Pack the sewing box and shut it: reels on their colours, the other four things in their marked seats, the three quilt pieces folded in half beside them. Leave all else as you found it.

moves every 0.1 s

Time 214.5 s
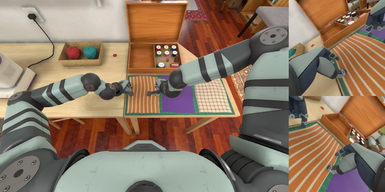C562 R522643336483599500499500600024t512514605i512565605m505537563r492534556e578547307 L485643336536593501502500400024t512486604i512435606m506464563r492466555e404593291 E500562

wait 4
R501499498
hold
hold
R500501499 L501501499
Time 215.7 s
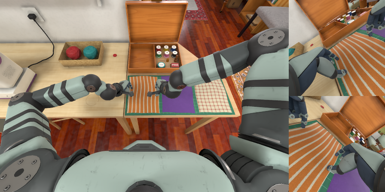C562 R523645336483598500499500600024t512514605i512565605m505537563r492534556e579549308 L485646336536593500502500400024t512486604i512435606m506464563r492466555e404594290 E500562

R502508501 L501508501
R501507500 L500507500
R500506499 L500506499
R500505499 L500505499
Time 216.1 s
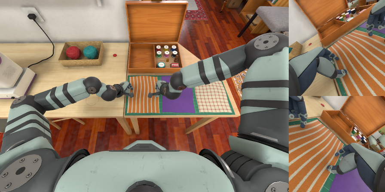C562 R523648337482598500499500600024t512514605i512565605m505537563r492534556e580552308 L485649337536593500501500400024t512486604i512435606m506464563r492466555e404597288 E500562

R500503499 L500503499
L500502499
hold
hold
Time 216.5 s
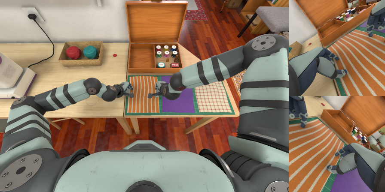C562 R523650337482598500499500600024t512514605i512565605m505537563r492534556e579553309 L485650337536593501501500400023t513486604i512436606m506464563r492466555e403597288 E500562

R501501500t500505500i500497501 Lt500496500i500504500
Rt500507500i500496501 Lt500495500i500506500
Ri500495500 Lt500495500
R500500499t500506500i500493500 Lt500495500i500507500
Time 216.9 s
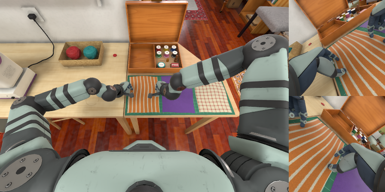C562 R523650337482598500499500600017t513520605i512561606m505536562r492534556e579553309 L485649337536593501501501400018t513482604i512438606m506464563r492466555e403597288 E500562

Rt500506500i500493500 Lt500496500i500507499
Ri500493500 Lt500496500i500508499
Rt500506499i500492499 Lt500496500i501509499
Rt500507499i501492499 Lt500496500i501507500
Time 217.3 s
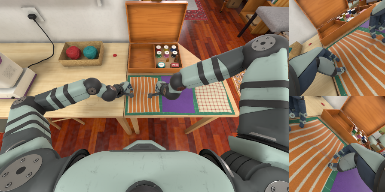C562 R523650337482598500499500600009t513523605i513553606m505536562r492534556e579553309 L485649337536593501501501400012t513477605i513442606m506464563r492466555e403597288 E500562

Rt500507499i501493499 Lt500496500i500502500
Ri501495500 Lt500496500i500501499
Rt499505500i500496500 Lt500496500
Rt499505500i500496500 Lt500496500
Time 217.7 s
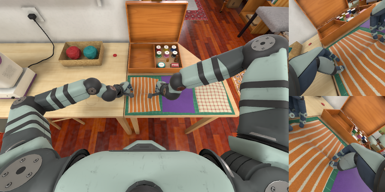C562 R523650337482598500499500600001t513528605i513547605m505536562r492534556e579553309 L485650337536593501501500400007t513473605i513442605m506464563r492466555e403597288 E500562

Rt500506500i501495500 Lt500496500i500501500
Rt500507500i501495500 Lt500496500
Rt500508499i501494499 Lt500495500
Rt500505499 Lt500494500
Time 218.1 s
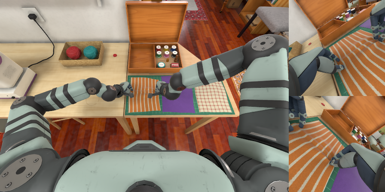C562 R523650337482598500499500600000t513530606i514544606m505536562r492534556e579553309 L485649337536593500501500400005t513471605i513442606m506464563r492466555e404597288 E500562

Rt501518494i502485494m500500499r500500499 Lt499493500
Rt503530486i505473486m500500497r500500497 L501503500t499492499
Rt505539478i507466477 Lt499490499
Ri506467477m500500497 Lt500486496i500507498m500500499
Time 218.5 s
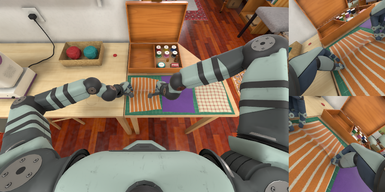C562 R523650337482598500499500600000t508542602i516530601m505537560r492534553e579553309 L485649337536593500501500400003t513469607i513442606m506464563r492466555e404597289 E500562

Rt508535480m500500497r500500498 Lt502474489i503520493m500500498r500500498
Rt509522487i504486488r500500498 Lt504461480i506531486m500500497
Rt508518490i502492494m500500498r500500498 Lt504467480i505527486m500500497r500500498
Rt508518489m500500498r500500498 Lt503470482m500500497r500500498
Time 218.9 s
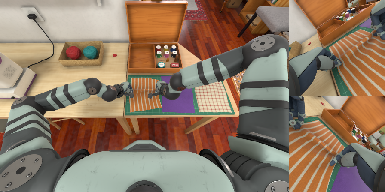C562 R523650337482598500499500600000t508551598i518523596m505540558r492534551e579553309 L485650337536593500501500400000t514457603i514451603m506463559r492466553e404597288 E500562

Ri502491492m500500498r500500498 Lm500500497r500500498
Rt507517489i503488489m500500498r500501498 Lr500500498
Rt507516490i503489490m500499499r500501498 Lm500500497r500500498
Ri502492493 Lr500500498
Rm500499499r500501499 Lr500500498
Rr500501499 Lm500500497r500499498
Rt506514491 Lr500499498
Rr500501499
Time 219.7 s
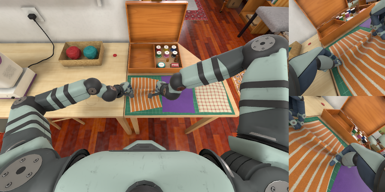C562 R523650337482598500499500600000t510553597i518520594m505543558r492536547e579553309 L485650337536593500501500400000t514457603i514451604m506463555r492465548e404597288 E500562

Lm500500498r500499499
hold
hold
Lm500500499
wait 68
Ri501493495
hold
Ri502492493
Ri503488490
hold
Ri502490492
Ri503489491
Ri503489490
Ri503488489
Ri503489491
Ri502492494
Ri502492493
Ri503489490
hold
Ri502492493
hold
hold
hold
hold
hold
hold
hold
hold
hold
hold
hold
hold
hold
hold
hold
hold
hold
hold
hold
hold
hold
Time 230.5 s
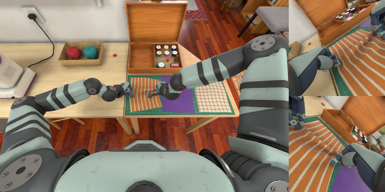C562 R523650337482598500499500600000t510554597i519520593m505543558r492536547e579553309 L485650337536593500501500400000t514457603i514451604m506462553r492464547e404597288 E500562

R500497499 L500497499
R500494499 L500494499
R500491499 L500489500t503474484i504524487
R501488499 L501485499500500501500t504473483i505525486
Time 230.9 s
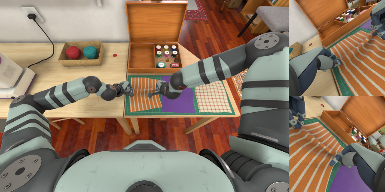C562 R523648337482598500499500600000t510554597i519520593m505543558r492536547e580551308 L485647337536593500501500400000t513456603i514450604m506462553r492464547e404596289 E500562

R500487498500499499500 L502485497500500506500t500504501i499496501m500501509r500502508
R500487498500499498500 L502488497500500512500t499503501i499500501
R499488498500500497500 L502490498500500514500t499502501e529476530
R499490498500500497500 L501492498500500513500t499504501i500502501e528474526
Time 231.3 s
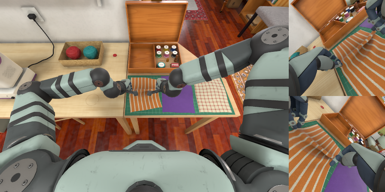C562 R523643336485599500498500600000t510554597i519520593m505543558r492536547e578547307 L485643336523597500501500400000t513460604i513449605m506463561r492466555e412589298 E500562

R498492498500500497500 L500494498500499510500t500503500i500504500r500500501e524478519
R498494498t503488506i497517510 L500496498500499507500i500505500e518482513
Rt502486506i497519511m501497500r500499502 L500497498500500504500i501505500
Rt502484506i497521511m501496501r500498504 Li501505500
